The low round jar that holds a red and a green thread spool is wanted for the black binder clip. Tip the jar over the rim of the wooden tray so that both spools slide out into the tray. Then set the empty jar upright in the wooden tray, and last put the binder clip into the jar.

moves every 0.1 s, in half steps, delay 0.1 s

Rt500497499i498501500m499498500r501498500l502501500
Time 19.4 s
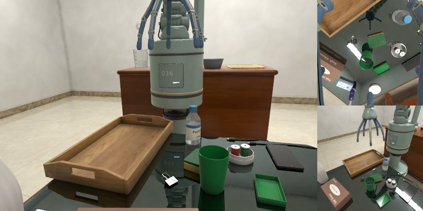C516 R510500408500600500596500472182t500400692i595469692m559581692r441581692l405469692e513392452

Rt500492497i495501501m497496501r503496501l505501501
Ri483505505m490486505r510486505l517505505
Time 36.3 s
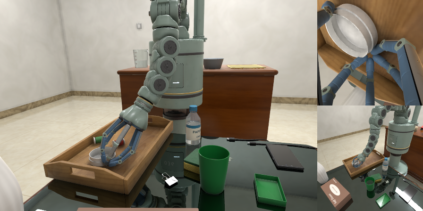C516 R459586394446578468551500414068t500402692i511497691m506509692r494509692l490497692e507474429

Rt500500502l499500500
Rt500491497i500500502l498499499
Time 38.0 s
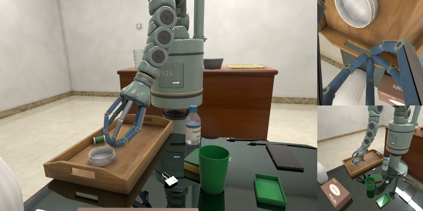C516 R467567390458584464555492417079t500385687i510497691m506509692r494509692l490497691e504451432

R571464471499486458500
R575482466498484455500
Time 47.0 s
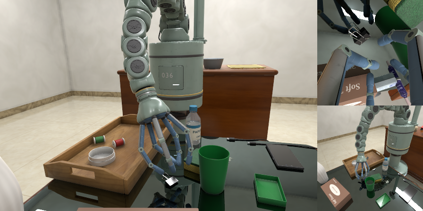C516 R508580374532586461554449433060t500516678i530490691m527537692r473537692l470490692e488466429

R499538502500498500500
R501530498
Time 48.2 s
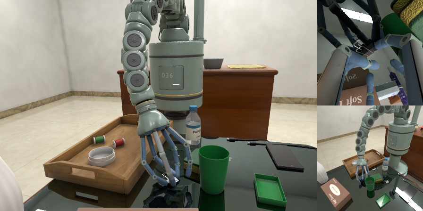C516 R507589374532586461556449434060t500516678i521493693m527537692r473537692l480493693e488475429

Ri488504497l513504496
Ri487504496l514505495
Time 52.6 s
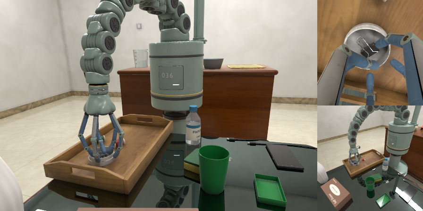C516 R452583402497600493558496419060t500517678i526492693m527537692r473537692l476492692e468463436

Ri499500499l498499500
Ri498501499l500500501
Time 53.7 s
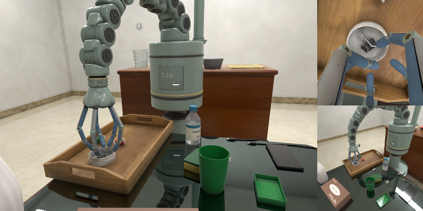C516 R452576402497600494558497419060t500516678i525492691m527537692r473537692l474492692e469456436

R500474500
hold
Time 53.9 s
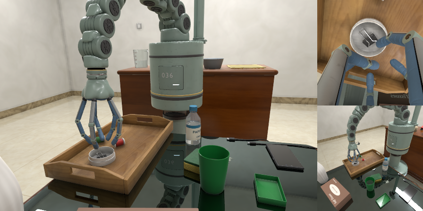C516 R452570402497600494558497419060t500516678i526492692m527537692r473537692l474492692e470451436

hold
R504476508t500474511i497501500m488483500r512483500l503501500
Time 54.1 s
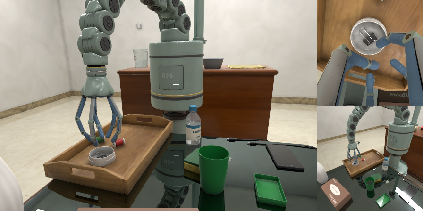C516 R452569402497600494558497419060t500516678i526492692m527537692r473537692l474492692e470450436

R508448515t500454514i503499500m491488500r509488500l497499500
R511428523t500462510i509497500m497496500r503496500l491497500
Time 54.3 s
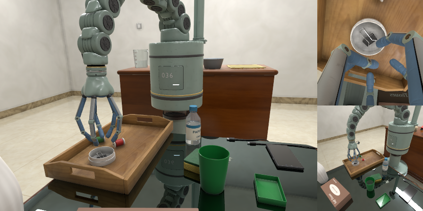C516 R452568402497600494558497419048t500509682i525492692m524533692r476533692l475492692e470449437

R513424525t500470503i514495500m506508500r494508500l486495500
R511426523t500478500i515495500m509512500r491512500l485495500
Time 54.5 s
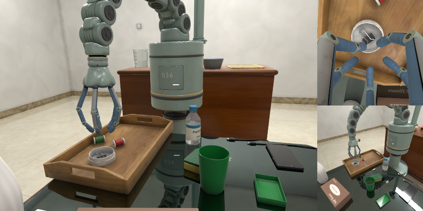C516 R453560404496600494558497419047t500475692i529491692m519526692r481526692l471491692e472441438

R511438518t500480500i516495500m510514500r490514500l484495500
R507466511t500483500i516495500m510514500r490514500l484495500
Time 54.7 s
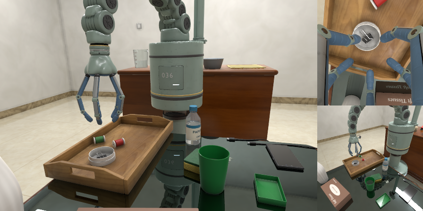C516 R455552407496600493558497419070t500459692i539487692m524533692r476533692l461487692e474433441

Rt500484500i516495500m510514500r490514500l484495500
Rt500484499i516495499m510514499r490514499l484495499
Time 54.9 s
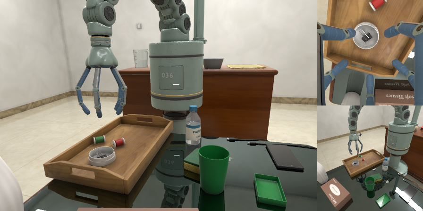C516 R456548408496600493558497419093t500447692i550484692m531542692r469542692l450484692e475429442

Rt500484499i516495499m510514499r490514499l484495499
Rt500483500i517495500m510514500r490514500l483495500
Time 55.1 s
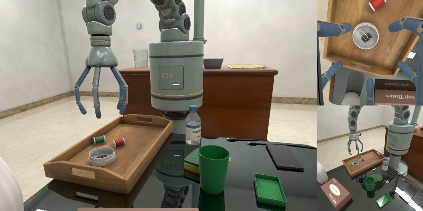C516 R456548408497600494558497419115t500436692i560480692m537551692r463551692l440480692e475429442

Rt500484500i517495500m510514500r490514500l483495500
Rt500485500i516495500m510513500r490513500l484495500
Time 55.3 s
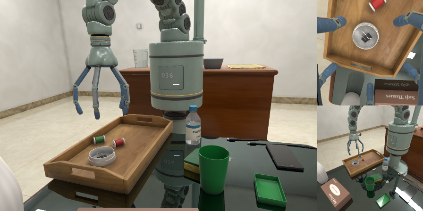C516 R455548408497600494558497419139t500424691i571477692m544561692r456561692l429477691e475429442

Rt500484500i515495500m509513500r491513500l485495500
Rt500487500i513496500m508511500r492511500l487496500
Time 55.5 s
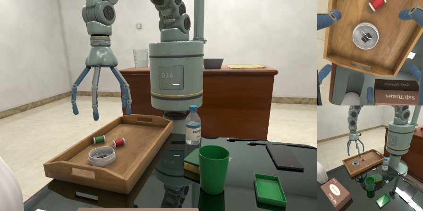C516 R455548408497600494558497419161t500414691i583473692m551570692r449570692l417473691e475429442

hold
Rt500497500
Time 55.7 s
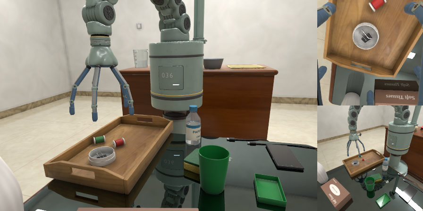C516 R455548408497600494558497419182t500403692i593470692m558579692r442579692l407470691e475429442

hold
hold
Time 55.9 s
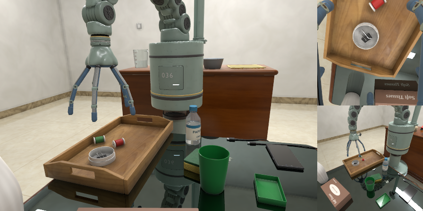C516 R455548408497600494558497419182t500400691i596469692m559581692r441581692l404469691e475429442

hold
hold
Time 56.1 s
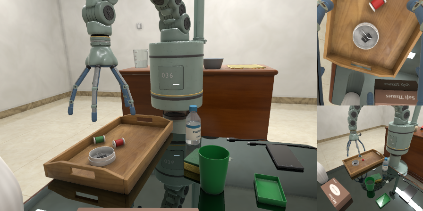C516 R455548408497600494558497419182t500399691i596469692m559581692r441581692l404469691e475429442

hold
hold
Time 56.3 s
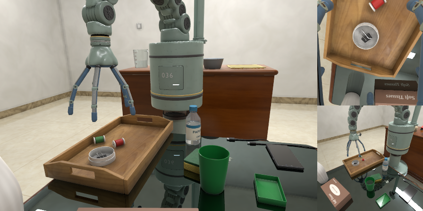C516 R455548408497600494558497419182t500399691i596469692m559581692r441581692l404469691e475429442

hold
hold
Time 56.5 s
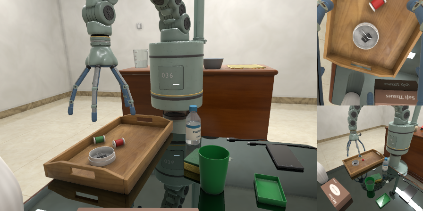C516 R455548408497600494558497419182t500399691i596469692m559581692r441581692l404469691e475429442

done
